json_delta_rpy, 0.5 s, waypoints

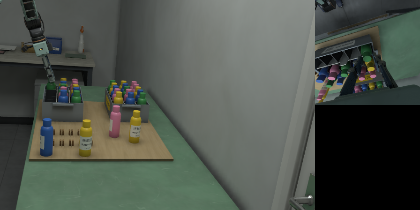R 365 384 154, 33 0 -94, -1 100 0, 38. Base. Camera 425 -1547 609, 24 93 -28, 97 -22 11

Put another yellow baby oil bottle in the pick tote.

{"arm": {"position": {"x": 2.8, "y": -4.2, "z": 21.8}, "rotation": {"roll": 0.0, "pitch": 0.1, "yaw": 0.0}}, "base": {"forward": 0.1, "left": 0.0, "turn_left": 0.0}}
